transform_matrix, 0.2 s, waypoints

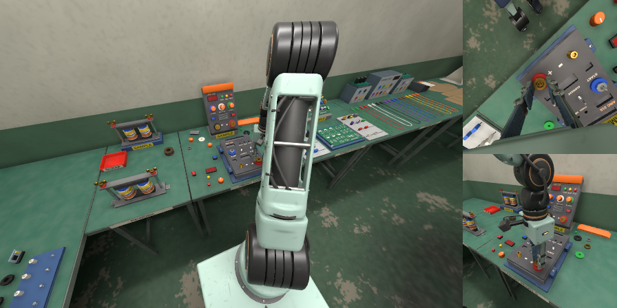R 443 -232 96, -1 1 -100, 48 87 1, 31. Base. Camera -6 105 682, 64 -26 -72, -37 -93 0
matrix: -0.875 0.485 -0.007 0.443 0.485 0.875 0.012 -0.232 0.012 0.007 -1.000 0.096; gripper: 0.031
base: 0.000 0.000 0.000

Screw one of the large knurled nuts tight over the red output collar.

matrix: -0.552 0.834 -0.006 0.443 0.834 0.552 0.007 -0.234 0.010 -0.001 -1.000 0.094; gripper: 0.022
